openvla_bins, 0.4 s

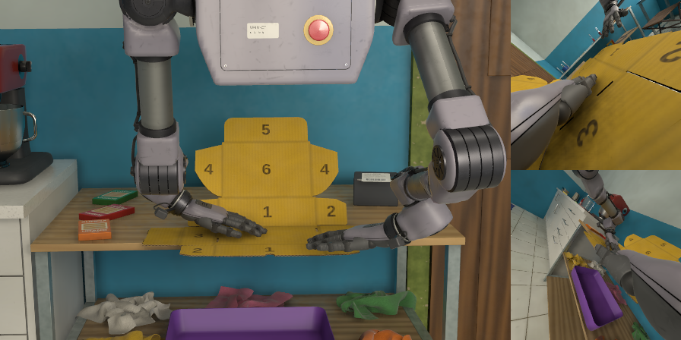R 187 213 1601, -28 89 38, -76 -44 48, 28, tips 55 104 74, 30 140 101, 5 153 102, -20 145 97, -44 122 86. L -79 194 1854, 27 93 25, -96 25 12, 32, tips 55 -104 74, 31 -145 94, 5 -156 99, -20 -145 98, -44 -122 85. Base. Camera 1309, -1 -98 -18

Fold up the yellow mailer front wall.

116 176 136 142 134 148 72 128 128 128 128 128 128 128 128 128 128 128 128 128 128 128 128 128 128 128 128 128 45 128 128 128 128 127 127 128 130 130 128 128 128 128 128 128 128 128 128
